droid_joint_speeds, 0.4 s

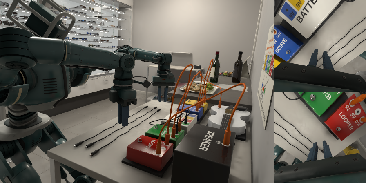R joints 118 27 -112 90 -67 81 8, 491 -117 923, 3 0 -100, 74 -67 2, 18. L joints 116 37 -117 74 -67 84 -39, 558 257 924, 3 -2 -100, -94 -34 -2, 18. Torso joints 262. Base. Camera 734 -720 1179, -30 93 -22, 95 32 4

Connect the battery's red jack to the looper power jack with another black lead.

[0.02, -0.07, -0.07, 0.07, -0.02, 0.35, -0.39, 0.83, 0.08, 0.04, -0.15, 0.17, -0.32, 0.18, -0.39, 0.84, 0.000, 0.000, 0.000, 0.000]
